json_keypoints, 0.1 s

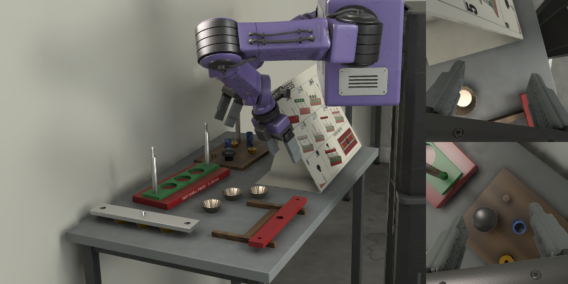R 395 -326 133, 38 19 -90, 43 -90 0, 74. L 217 -30 124, -33 -31 -89, -68 73 0, 74. Base. Camera 234 1738 723, 9 -95 -30, -100 -8 -4
{"right": {"points": [349.1, -348.7, 241.7, 374.8, -283.8, 133.3, 415.6, -368.7, 133.1]}, "left": {"points": [257.4, 7.0, 231.3, 185.4, 4.3, 124.5, 249.5, -64.4, 124.3]}, "base": [0.0, 0.0, 0.000]}

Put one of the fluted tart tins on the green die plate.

{"right": {"points": [349.5, -348.6, 241.5, 375.1, -283.7, 133.1, 416.0, -368.6, 132.9]}, "left": {"points": [303.8, 6.2, 201.2, 231.8, 2.3, 94.4, 297.1, -65.3, 94.2]}, "base": [-0.1, 0.0, 0.000]}
